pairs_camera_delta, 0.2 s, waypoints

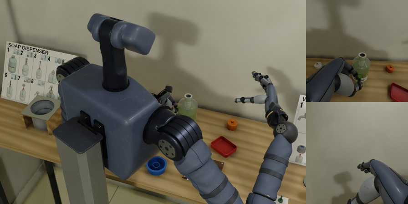R 323 -50 1394, -72 -29 63, 57 -77 29, 96, tips 15 -12 123, 21 106 124, 4 106 125, -13 107 122, -28 104 102. L 104 38 1783, 62 62 48, -3 64 -77, 0, tips 15 -37 124, 16 -58 125, 6 -45 63, -10 -43 56, -22 -42 51. Base. Camera 2201, -1 -77 -64

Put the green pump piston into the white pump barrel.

R: position x=+0 y=+0 z=+0 | L: position x=+10 y=-48 z=+10 rotation rx=+0.0 ry=-0.1 rz=+0.0 thumb thumb_x=+1 thumb_y=-8 thumb_z=-2 index index_x=+1 index_y=+7 index_z=-2 middle middle_x=+0 middle_y=+0 middle_z=+0 ring ring_x=+0 ring_y=+1 ring_z=+0 little little_x=+1 little_y=+0 little_z=+0 | base forward=+0 left=+0 turn_left=+0.0
